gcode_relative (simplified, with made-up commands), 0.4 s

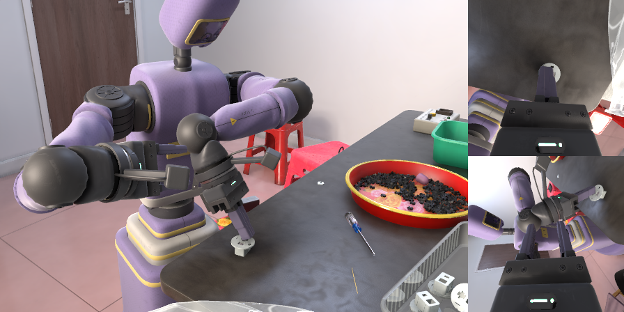R 422 -182 917, -26 93 -25, 38 -14 -91, 34. L 425 -67 776, 44 24 -86, 49 -87 0, 0. Camera 908 -423 1152, -76 52 -38, 56 83 1

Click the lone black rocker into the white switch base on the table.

T1 G91 G1 X-0.6 Y0.3 Z0.3
T2 G91 G1 X-0.2 Y-0.3 Z-5.4 A0.0 B0.0 C0.0 S0.3
